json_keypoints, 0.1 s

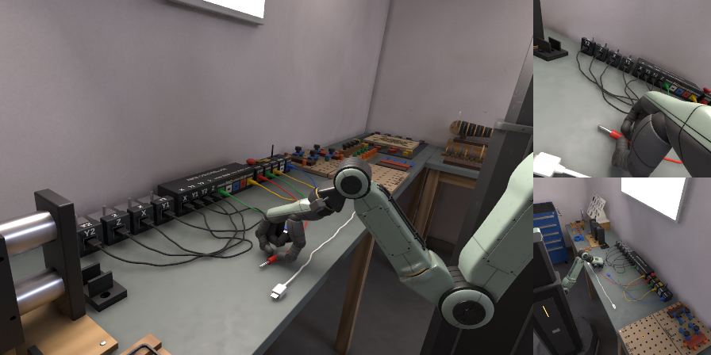R 276 -460 8, 20 -2 -98, -9 -100 0, 2, tips 22 41 129, 24 71 130, 8 52 89, -14 48 79. Base. Camera 831 -130 425, -78 -53 -33, -58 81 9
{"arm": {"points": [251.5, -458.3, 125.3, 276.9, -449.2, 7.9, 275.0, -471.3, 7.8], "thumb": [21.9, 40.5, 128.5], "index": [24.1, 71.2, 130.3], "middle": [8.3, 52.3, 89.5], "ring": [-13.5, 48.1, 79.3]}, "base": [0.0, 0.0, 0.000]}

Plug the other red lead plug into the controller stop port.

{"arm": {"points": [253.2, -458.0, 113.1, 278.9, -450.3, -4.3, 277.1, -470.2, -4.3], "thumb": [22.9, 47.5, 124.5], "index": [25.1, 63.2, 126.3], "middle": [8.3, 52.3, 86.5], "ring": [-13.5, 49.1, 77.3]}}
